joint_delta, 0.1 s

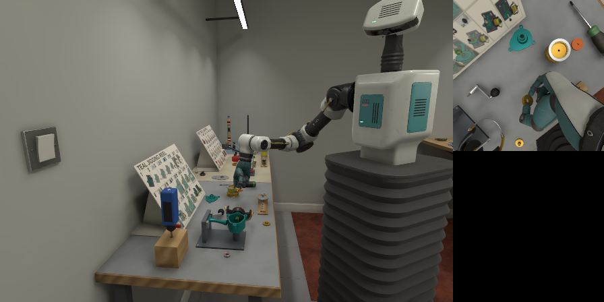R joints -8 49 116 50 -84 126, 397 -366 883, 34 65 -68, -7 -71 -70, 11, tips 18 28 107, 18 64 108, 6 45 62, -10 42 56, -22 42 51. Torso joints 390. Base. Camera 852 628 1300, -37 -91 -21, -92 38 -2

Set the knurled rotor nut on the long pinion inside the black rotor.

R518497481585525517489t500504497i501493497m500500500r500500501l500500500 B500500500
